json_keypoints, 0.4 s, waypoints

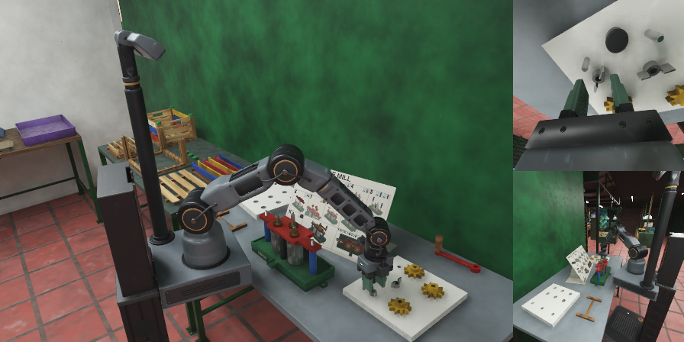R 532 -247 65, -1 0 -100, 100 4 -1, 38. Base. Camera -99 -1101 918, 28 87 -40, 94 -33 -7
{"arm": {"points": [532.8, -247.6, 185.1, 502.8, -248.4, 65.4, 560.6, -246.4, 64.9]}, "base": [0.0, 0.0, 0.000]}

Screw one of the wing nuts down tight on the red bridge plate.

{"arm": {"points": [533.3, -247.6, 157.0, 503.2, -249.0, 37.3, 561.0, -246.0, 36.7]}}
